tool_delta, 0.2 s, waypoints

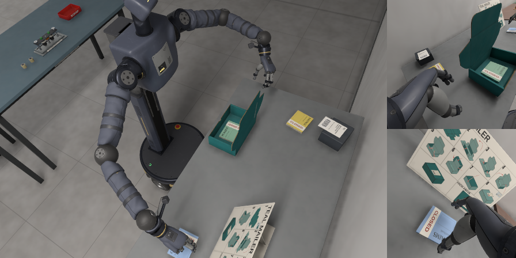R -165 1178 263, 0 100 0, 90 0 -44, 96, tips 15 -12 123, 24 106 124, 6 106 125, -10 40 66, -21 39 60. L 252 1101 1050, -35 91 -23, -55 0 83, 62, tips 15 -9 124, 24 -86 125, 6 -86 125, -10 -40 66, -21 -39 59. Base. Camera 1255, -8 82 57, 100 10 0

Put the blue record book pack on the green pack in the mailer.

R500500508500500500500i500500500m500500500r500500500l500500500 L500499500500500500501t500500500i500500500m500499500r500500500l500500500 B500500500
